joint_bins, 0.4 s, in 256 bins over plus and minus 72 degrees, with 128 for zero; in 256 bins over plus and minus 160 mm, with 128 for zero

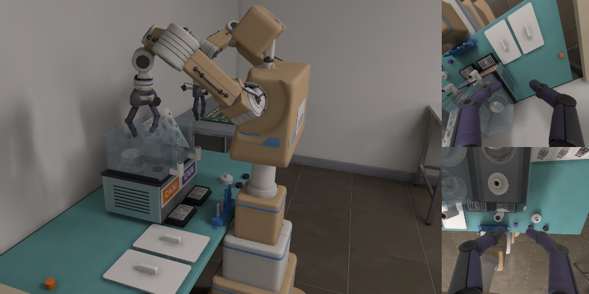R joints 127 16 -113 110 -67 29 -87, 349 -150 393, 0 -1 -100, 0 -100 1, 36, tips 0 -26 146, 0 26 146. L joints 150 45 -128 115 -77 36 37, 347 331 474, 8 -4 -100, 42 91 0, 48, tips 0 33 146, 0 -32 146. Torso joints 589. Base. Camera -261 1301 868, 30 -88 -37, -94 -34 3

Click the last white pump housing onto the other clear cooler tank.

112 143 119 150 134 99 131 73 128 128 128 128 128 128 128 128 128 128 128 128 128 99 128 128 128 128 128 128 128 128 128 128
